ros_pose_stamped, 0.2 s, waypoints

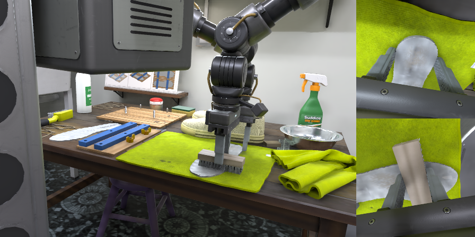R 375 -101 38, 0 1 -100, -97 -25 0, 36. L 525 -47 18, -17 -4 -98, 25 -97 0, 66. Base. Camera -210 -432 291, 75 61 -24, 64 -77 4
right_pose: {position: {x: 0.3751, y: -0.1006, z: 0.0376}, orientation: {x: -0.790, y: 0.613, z: 0.002, w: 0.004}}
right_gripper: {position: 0.0359}
left_pose: {position: {x: 0.5247, y: -0.0474, z: 0.0177}, orientation: {x: 0.988, y: 0.126, z: -0.088, w: 0.011}}
left_gripper: {position: 0.0663}
base: {forward: 0.0000, left: 0.0000, turn_left: 0.000}

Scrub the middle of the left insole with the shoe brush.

right_pose: {position: {x: 0.3665, y: -0.0621, z: 0.0358}, orientation: {x: -0.788, y: 0.616, z: -0.001, w: 0.003}}
right_gripper: {position: 0.0000}
left_pose: {position: {x: 0.5251, y: -0.0471, z: 0.0181}, orientation: {x: 0.988, y: 0.125, z: -0.088, w: 0.011}}
left_gripper: {position: 0.0564}
base: {forward: 0.0006, left: 0.0000, turn_left: 0.000}
